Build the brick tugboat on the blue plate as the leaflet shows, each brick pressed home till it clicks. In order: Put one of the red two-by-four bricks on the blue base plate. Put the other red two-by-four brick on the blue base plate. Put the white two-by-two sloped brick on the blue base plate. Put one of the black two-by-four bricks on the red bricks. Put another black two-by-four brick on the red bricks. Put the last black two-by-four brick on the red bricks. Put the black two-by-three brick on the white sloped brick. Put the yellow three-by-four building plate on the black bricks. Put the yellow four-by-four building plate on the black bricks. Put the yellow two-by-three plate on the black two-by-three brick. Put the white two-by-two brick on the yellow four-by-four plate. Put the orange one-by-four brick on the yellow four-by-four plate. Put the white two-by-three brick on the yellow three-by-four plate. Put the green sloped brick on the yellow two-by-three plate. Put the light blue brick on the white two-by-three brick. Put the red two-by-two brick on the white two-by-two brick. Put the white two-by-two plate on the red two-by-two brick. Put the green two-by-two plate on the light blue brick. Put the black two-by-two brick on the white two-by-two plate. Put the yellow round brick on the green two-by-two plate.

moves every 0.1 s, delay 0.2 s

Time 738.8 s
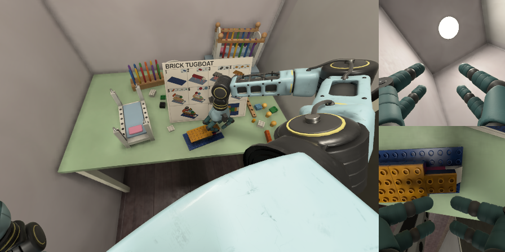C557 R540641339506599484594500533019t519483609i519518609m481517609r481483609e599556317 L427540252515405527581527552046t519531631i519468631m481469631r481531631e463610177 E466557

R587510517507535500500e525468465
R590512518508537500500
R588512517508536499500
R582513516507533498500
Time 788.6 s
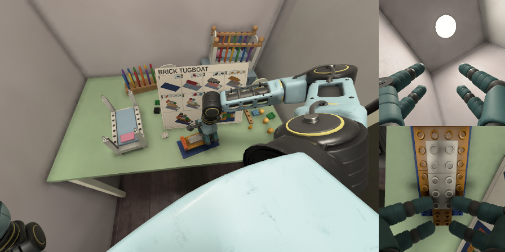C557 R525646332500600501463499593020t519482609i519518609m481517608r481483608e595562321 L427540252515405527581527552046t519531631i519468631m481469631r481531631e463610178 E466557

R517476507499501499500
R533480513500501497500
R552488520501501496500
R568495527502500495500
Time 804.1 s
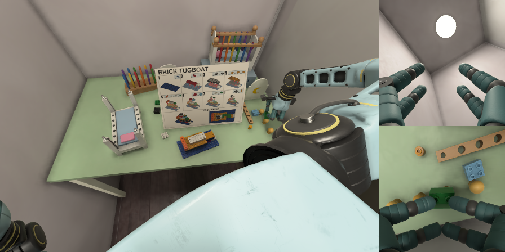C557 R603641357501600500513499599015t519485609i519516609m481508605r481492605e612536300 L427540252515405527581527552046t519531631i519468631m481469631r481531631e462610178 E466557

R419489473499484501500
R419489473500484501500
R418489473500484501500
R419489473500484501500t500505496i500491494m500501500
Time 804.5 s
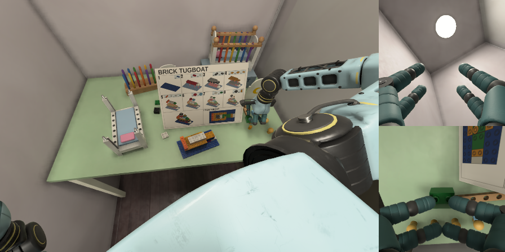C557 R577637349501600500495500600015t519485609i519515609m481508605r481493605e611535300 L427540252515405527581527552046t519531631i519468631m481469631r481531631e463610178 E466557

R422490475499485500500
R428491477499486500500t500505497m500501501r500499501
R437496480500488500500r500499500
R449503483500490501500i500490494m500499500r500500499
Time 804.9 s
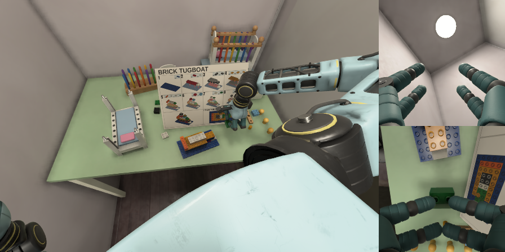C557 R551633340500600500477500597015t519485609i519515609m481508605r481493605e609542307 L427540252515405527581527552046t519531631i519468631m481469631r481531631e463610178 E466557

R464512488500493501500t500506497
R478520492
R489520496t500506496
R496514498500499500500
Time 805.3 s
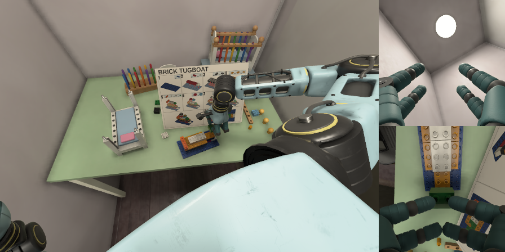C557 R533633335500600500465500594015t519485609i519515609m481508605r481492605e602554315 L427540252515405527581527552046t519531631i519468631m481469631r481531631e463610178 E466557

hold
R500503499
Rt500505497i500491494r500500501
hold
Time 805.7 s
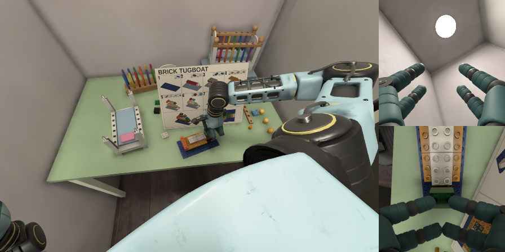C557 R530638334500600500463500593015t519485609i519515610m481508605r481492604e599558317 L427540252515405527581527552046t519531631i519468631m481469631r481531631e463610177 E466557

hold
R502502500501500501500
R503505501m500501500
R503510501501500501500r500499500
R501514500i500492494
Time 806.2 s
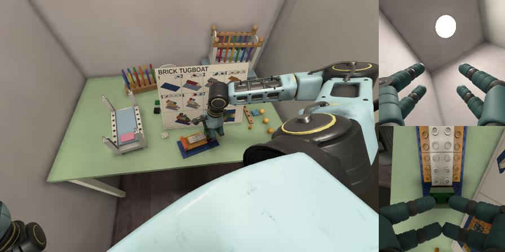C557 R530638334500600500463500593015t519485609i519515610m481508605r481492605e600558317 L427540252515405527581527552046t519531631i519468631m481469631r481531631e463610178 E466557

R500516499
R499515499
R498511498i500491494m500499500r500501500
R497507499t500506496i500490493r500502499
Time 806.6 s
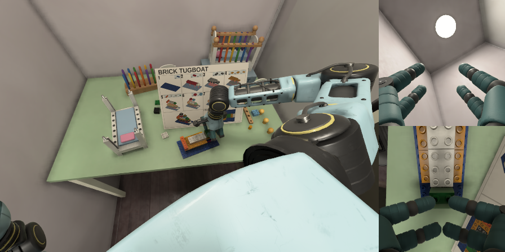C557 R530643334499600501463499593015t519485609i519515609m481509605r481491605e599559317 L427540252515405527581527552046t519531631i519469631m481469631r481531631e463610178 E466557

R497504500
hold
R499502500
R500502498t500505497i500491494r500499500
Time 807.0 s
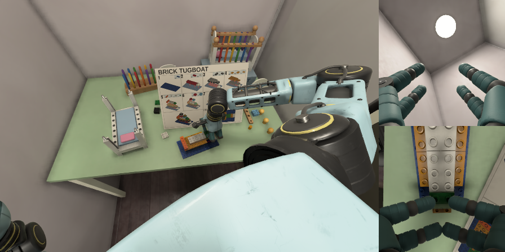C557 R530645334499600501463499593015t519485609i519515609m481508605r481493605e599561317 L427540252515405527581527552046t519531631i519468631m481469631r481531631e463610178 E466557

R500502497
R501502496
R501502498
R500503500
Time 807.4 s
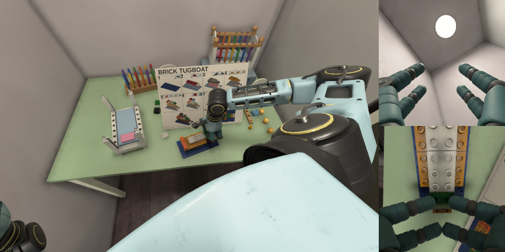C557 R530645334499600501463499593015t519485609i519515609m481508605r481492605e598561317 L427540252515405527581527552046t519531631i519468631m481469631r481531631e463610178 E466557

R500507501
R501511501
R502513501t500506497i500490494r500501500
R503514502t500507496i500489493m500498499r500502499
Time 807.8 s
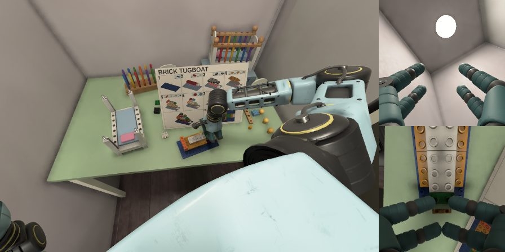C557 R530645334499600501463499593015t519485609i519515609m481508605r481492605e598561318 L427540252515405527581527552046t519531631i519468631m481469631r481531631e463610178 E466557

R504513502t500508496i500488493m500497498r500504498
R504513502t500509495i500486492m500496497r500505497
R505512502500500499500t500510495i500485491m500495496r500505496
R504511502r500505496
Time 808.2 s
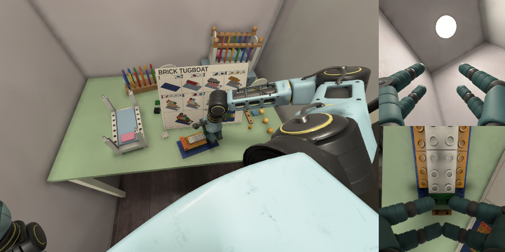C557 R530647334498600501463498593015t519485607i519516607m481507605r481493605e599561318 L427540252515405526581527552046t519531631i519468631m481469631r481531631e463610178 E466557

R502506502i500484491m500495496
R501500501t500511495i500484490r500505496
R500499501
R499499500
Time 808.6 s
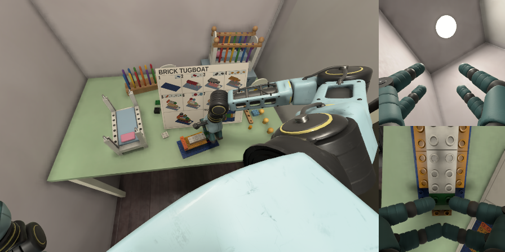C557 R530646334498600501463498593015t519485607i519516607m481506604r481494604e599561318 L427540252515405526581527552046t519531631i519468631m481469631r481531631e463610178 E466557

Rt500510494i500484490m500496497r500504497
Rt500509495i500486491m500497499r500502499
Rt500508495i500487492m500499499r500501499
Rt500507495i500488493m500499500r500500501
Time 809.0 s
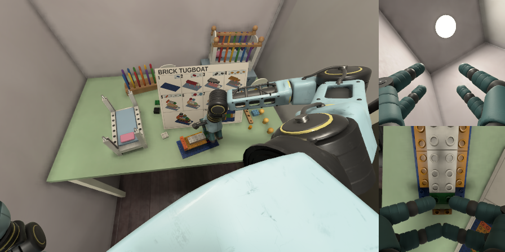C557 R530646334499600501463499593015t519485609i519516609m481506604r481494604e599561317 L427540252515405527581527552046t519531631i519468631m481469631r481531631e463610178 E466557

Rt500506496i500489493m500501500r500499500
Ri500490494r500499500
Rt500503498i500495497
Rt500501500i500500499m500499500r500501500
R500500500t500498500i500502500m500501500r500499500
Rt500496500i500504500m500503500r500497500
Rm500505500r500495500
Rt500499500i500501500m500507502r500493502
R500501499m500507503r500493503
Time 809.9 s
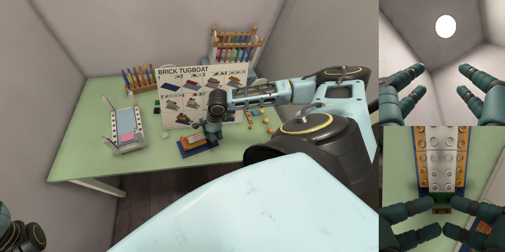C557 R530646334499600501463499593020t519483609i519518609m481509605r481491605e599561317 L427540252515405527581527552046t519531631i519469631m481469631r481531631e463610178 E466557

Rm500506503r500494503
R500499499
R500495499m500502502r500498502
R502488499i500499500
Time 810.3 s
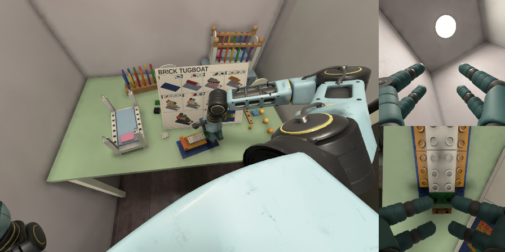C557 R530646334499600501463499593020t519482609i519519609m481516608r481484608e598561317 L427540252515405527581527552046t519531631i519468631m481469631r481531631e463610178 E466557

R506480499499500499500
R516477498
R531479496499501500500
R550486496499502502500
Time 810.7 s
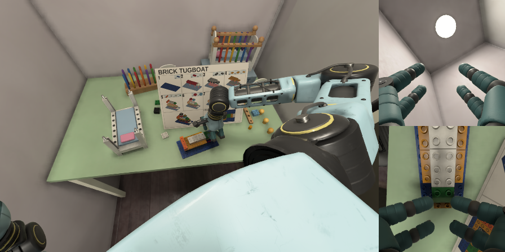C557 R531641333499600500463499593020t519483609i519518609m481518609r481482609e600559317 L427540252515405527581527552046t519531631i519468631m481469631r481531631e463610178 E466557

R567493498499503503500e530444460
R578498505498503503500
R582500514498504504500
R580501526498504504500
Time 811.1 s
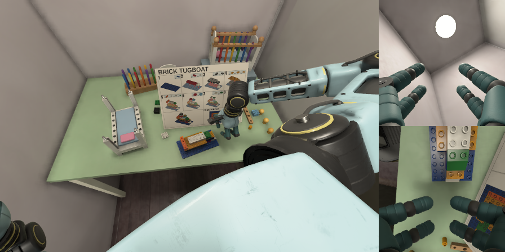C557 R547636333497600499465500594019t519483609i519518609m481518609r481482609e607545309 L427540252515405527581527552046t519531631i519468631m481469631r481531631e463610178 E466557

R576501537499504504500
R569501549499504503500
R561501559499504503500
R551506565499504503500
